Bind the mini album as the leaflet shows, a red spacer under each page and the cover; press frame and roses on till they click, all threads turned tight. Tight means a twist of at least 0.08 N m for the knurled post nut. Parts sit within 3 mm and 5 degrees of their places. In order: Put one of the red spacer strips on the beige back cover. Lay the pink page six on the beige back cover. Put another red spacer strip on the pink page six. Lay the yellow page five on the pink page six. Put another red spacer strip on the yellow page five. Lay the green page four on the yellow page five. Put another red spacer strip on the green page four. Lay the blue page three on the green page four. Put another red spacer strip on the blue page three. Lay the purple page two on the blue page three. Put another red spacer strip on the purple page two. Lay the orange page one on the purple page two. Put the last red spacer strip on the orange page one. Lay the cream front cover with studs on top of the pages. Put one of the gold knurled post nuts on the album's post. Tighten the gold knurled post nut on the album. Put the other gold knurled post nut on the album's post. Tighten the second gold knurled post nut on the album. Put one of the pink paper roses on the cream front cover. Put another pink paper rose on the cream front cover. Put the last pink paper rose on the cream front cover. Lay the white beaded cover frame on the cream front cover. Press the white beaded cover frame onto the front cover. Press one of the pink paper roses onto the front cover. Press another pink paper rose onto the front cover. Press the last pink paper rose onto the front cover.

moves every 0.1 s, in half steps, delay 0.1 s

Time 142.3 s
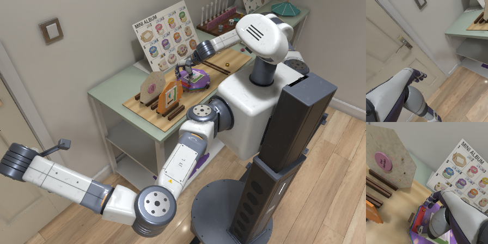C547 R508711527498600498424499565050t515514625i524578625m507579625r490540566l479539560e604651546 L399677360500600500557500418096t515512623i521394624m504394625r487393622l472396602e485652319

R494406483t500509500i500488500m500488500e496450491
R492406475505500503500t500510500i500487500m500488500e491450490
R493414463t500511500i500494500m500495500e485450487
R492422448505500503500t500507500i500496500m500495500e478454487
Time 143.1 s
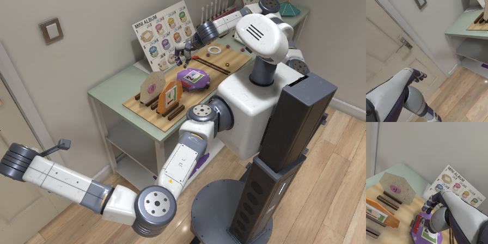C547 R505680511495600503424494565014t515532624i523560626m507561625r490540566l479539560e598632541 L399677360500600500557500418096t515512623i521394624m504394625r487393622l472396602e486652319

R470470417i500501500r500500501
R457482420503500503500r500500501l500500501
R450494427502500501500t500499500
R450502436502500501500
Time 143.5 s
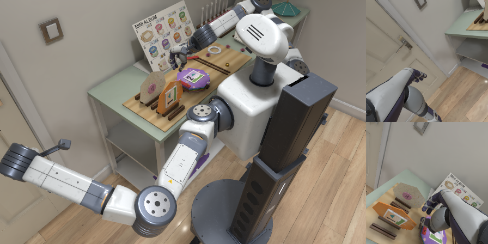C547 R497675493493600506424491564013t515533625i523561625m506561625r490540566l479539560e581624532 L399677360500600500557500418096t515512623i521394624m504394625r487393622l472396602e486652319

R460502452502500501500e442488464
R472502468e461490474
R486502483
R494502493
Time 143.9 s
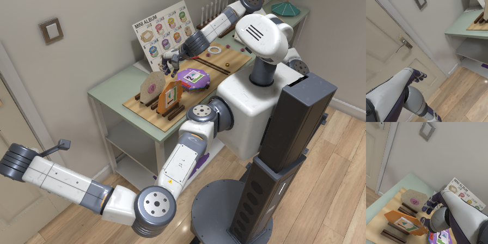C547 R492675486492599507424490564013t515533624i523560625m506561625r490540566l478539560e573622527 L399677360500600500557500418096t515512623i521394624m504394625r487393622l472396602e485652319

hold
hold
hold
R500508500
R501518498
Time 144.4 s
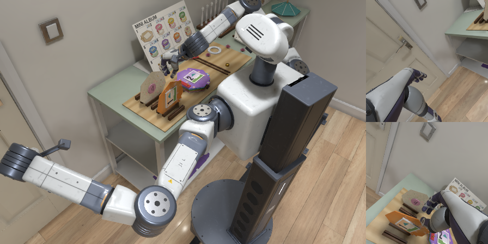C547 R491676485492599507424490564013t515533624i523560625m506561625r490540566l478539560e572622527 L399677360500600500557500418096t515512623i521394624m504394625r487393622l472396602e486652319

R501534498
R503544497
R502548500
R502544500t500505500i500495500m501495500
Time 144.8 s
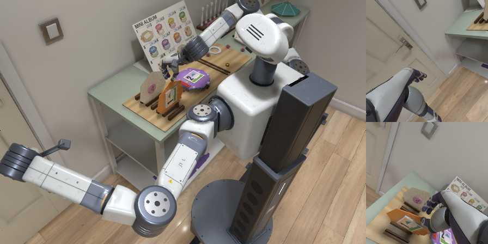C547 R492682485492599507424490564013t515533624i523560625m506561625r490540566l478539560e570626528 L399677360500600500557500418096t515512623i521394624m504394625r487393622l472396602e486652319

R500532500
R501520498t500505500i500494500m500495500
R500508500t500505500i500494500m500495500
Rt500504500i500495500m500495500
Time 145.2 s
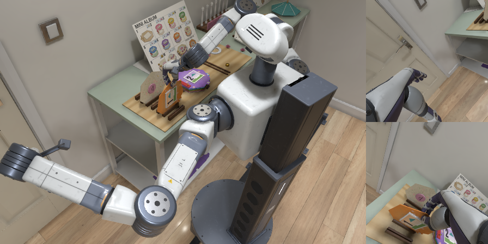C547 R492688485492599507424490564003t515537624i523556626m507556625r490540566l478539560e569629528 L399677360500600500557500418096t515512623i521394624m504394625r487393622l472396602e486652319

Rt500502500i500498500m500498500
Rt502521491i497489495m499491495r500500498l501500498
Rt506540476i495480489m498482488r500500497l501500497
Rt509550461i493473483m497475482r500500497
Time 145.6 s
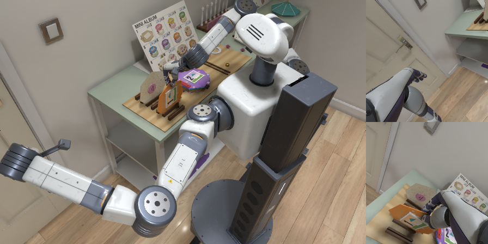C547 R492688485492599507424490564000t515541624i523552626m506553625r490540565l479539559e569629528 L399677360500600500557500418096t515512623i521394624m504394625r487393622l472396602e486652319

Rt509548462i493472483r500500497l501500497
Rt509548463i493471483m497475482r500500497
Rr500500497l500500498
R500496500r500500497l500500498
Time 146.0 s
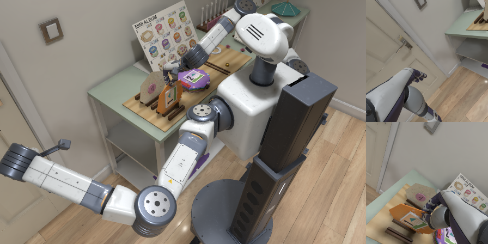C547 R492688485492599507424490564000t515542623i524552625m507552625r490540561l479539555e569629528 L399677360500600500557500418096t515512623i521394624m504394625r487393622l472396602e486652319

R500490500
R505476505r500501497l500501498e512482499
R511460512
R522446526
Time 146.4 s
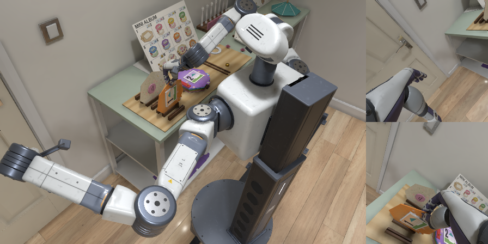C547 R492687485492599507424490564000t515542623i523552626m507552625r490540559l479540553e569627528 L399677360500600500557500418096t515512623i521394624m504394625r487393622l472396602e486652319

R536438541r500501499l500501499
R551438560
R563446576
R571460584r499501499l500501499e618500538
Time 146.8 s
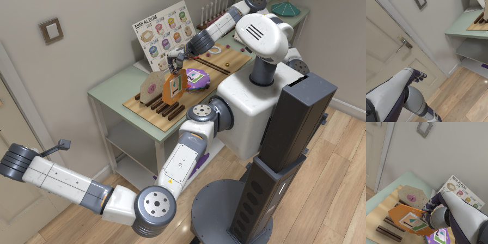C547 R498675492492599507424490564000t515542623i523552626m507552625r490541557l478541552e581623532 L399677360500600500557500418096t515512623i521394624m504394625r487393622l472396602e486652319

R578474589e623510533
R576484589498502499500e621518527
R567490583494504499500
R554496574487510499500
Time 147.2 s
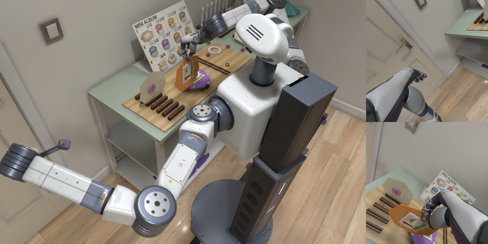C547 R514669511492600505424490565000t515542623i523552626m507552625r490542556l478542551e609626540 L399677360500600500557500418096t515512623i521394624m504394625r487393622l472396602e486652319

R541500560481516498500
R528504551474520496500
R518506543470524497500
R513508538469526497500
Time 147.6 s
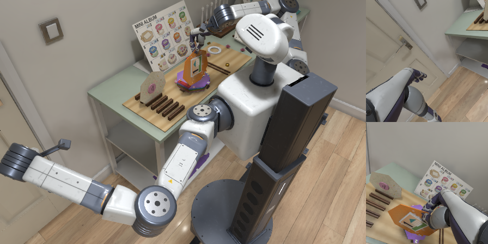C547 R522669523493599492432501573000t515542623i523552626m507552625r490542556l478542551e619632542 L399677360500600500557500418096t515512623i521394624m504394625r487393622l472396602e486652319

R510512535467526498500
R507512531467526498500
R507514529467526498500
R507516529466526496500e507512503
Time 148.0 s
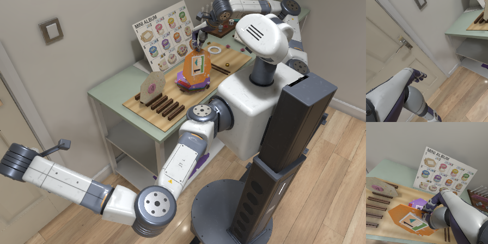C547 R524671528492596474444517581000t515542623i523552626m507552625r490542556l478542551e621635542 L399677360500600500557500418096t515512623i521394624m504394625r487393622l472396602e486652319

R509520529466526496500
R509522531467526498500
R512526532467526498500
R512528534467526498500
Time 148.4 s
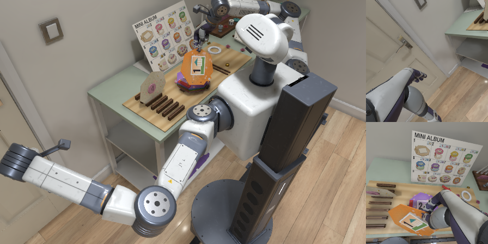C547 R525675533487587452461540583000t515542623i523552626m507552625r490542556l478542551e624640543 L399677360500600500557500418096t515512623i521394624m504394625r487393622l472396602e486652319

R514530532467526498500
R514532532467526498500
R511534530467526498500
R509538529466526496500
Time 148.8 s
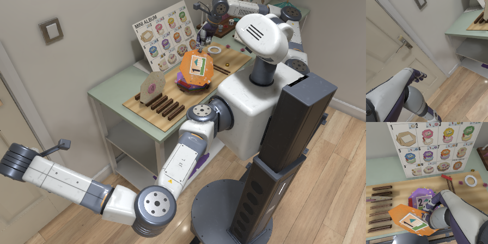C547 R527679538480576438474557578000t515542623i523552626m507552625r490542556l478542551e626644544 L399677360500600500557500418096t515512623i521394624m504394625r487393622l472396602e486652319

R509540529466526496500
R511542528467526498500t509547464i492471482r500501500
R513544528467526498500
R513546528467526498500
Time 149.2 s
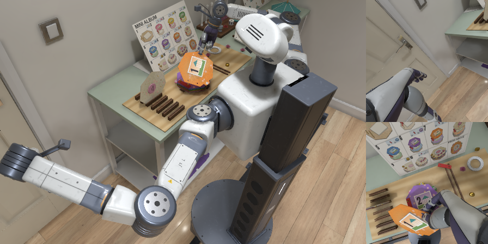C547 R529688544468559426490576565000t515542623i524552625m507552625r490542556l478542551e628652544 L399677360500600500557500418096t515512623i521394624m504394625r487393622l472396602e486652319

R513546528467526498500
R513546528467526498500e506526501
R513546528467526498500e508524498
R513546528469526497500
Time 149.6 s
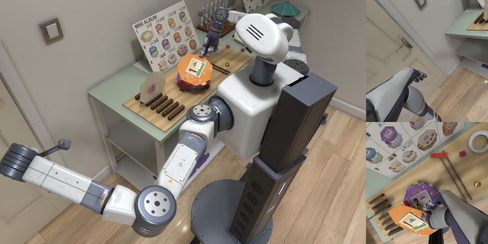C547 R531695549457544421500587549000t515542623i524552625m507552625r490543556l478542551e630656544 L399677360500600500557500418096t515512623i521394624m504394625r487393622l472396602e486652319

R513548528469526497500
R512544526469524497500
R511540522470522497500
R508530517477518497500
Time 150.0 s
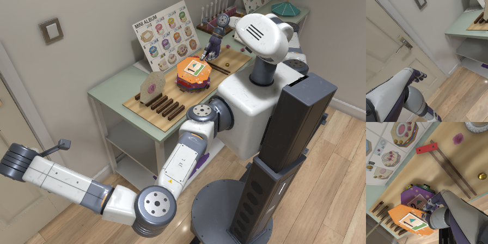C547 R532703554444528422509596528000t515542623i524552625m507552625r490543556l478542551e631662544 L399677360500600500557500418096t515512623i521394624m504394625r487393622l472396602e486652319

R505520511485512499500
R503510505492506500500
hold
hold
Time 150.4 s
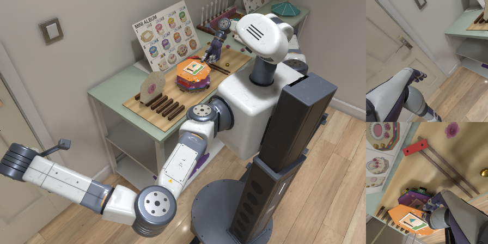C547 R534708557437519424512598515000t515542623i524552625m507552625r490543556l478542551e631665544 L399677360500600500557500418096t515512623i521394624m504394625r487393622l472396602e486652319

R500500500
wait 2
R500504500503500497500
R498508500507500494500
R498510500508500492500
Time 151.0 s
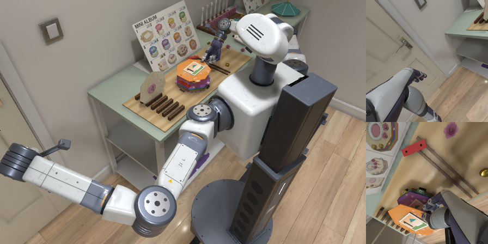C547 R534708557438521425513598516000t515542623i524552625m507552625r490543556l478542551e631665544 L399677360500600500557500418096t515512623i521394624m504394625r487393622l472396602e486652319

R498510499508502492500
R500514498
R501516498501500498500
R502518501
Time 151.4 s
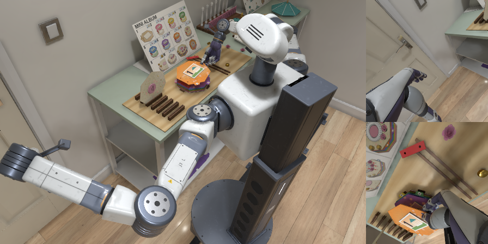C547 R533711557438527426518596520000t515542623i524552625m507552625r490543556l478542551e630665544 L399677360500600500557500418096t515512623i521394624m504394625r487393622l472396602e486652319

R500514502
R498512500t508547465m497474481
R498510499
R500508498
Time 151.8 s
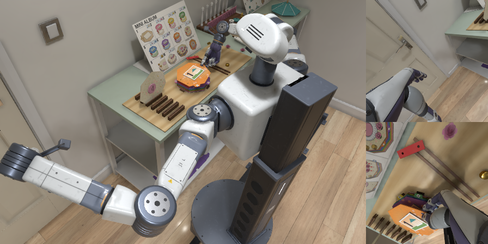C547 R533714557438527426518596520000t515542623i524552625m506552625r490543556l478542551e630666544 L399677360500600500557500418096t515512623i521394624m504394625r487393622l472396602e486652319

R502506500
R500498500503500497500
R500490498507500494500
R497482497510500491500
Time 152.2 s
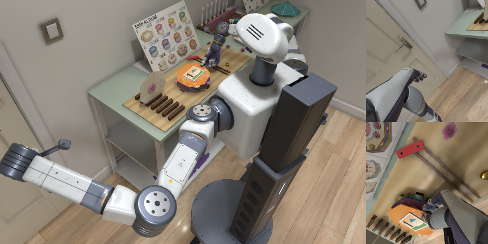C547 R533714557439529426519596522000t515542623i524552625m506552625r490543556l478542551e630666544 L399677360500600500557500418096t515512623i521394624m504394625r487393622l472396602e486652319

R498484499510500491500
R498488499
hold
hold
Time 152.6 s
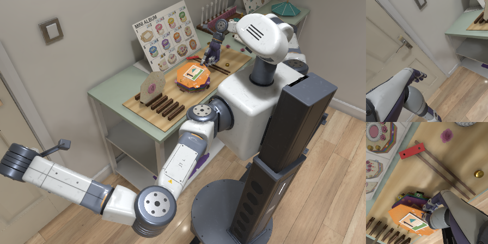C547 R533712557440535428523594527000t515542623i524552625m506552625r490543556l478542551e629663544 L399677360500600500557500418096t515512623i521394624m504394625r487393622l472396602e486652319

hold
Rt504527487i496484493m499486492
Rt501500500i500499500m500499500
Rt500498500i500502500m501502500
Rt500497499i500504500m501504500
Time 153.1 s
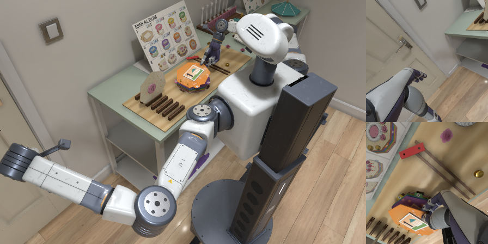C547 R533712557440535428523594527000t516540624i525553626m505553625r490543556l478542551e629663544 L399677360500600500557500418096t515512623i521394624m504394625r487393622l472396602e486652319

Rt500491499i499510499m500510499r500499502l500499501
Rt499490500i499511499m500510500r500497503l501498505
Rt500494501i499506500m501505500r500498506l500499503
Rt500499501i500501500r500499504l501498503
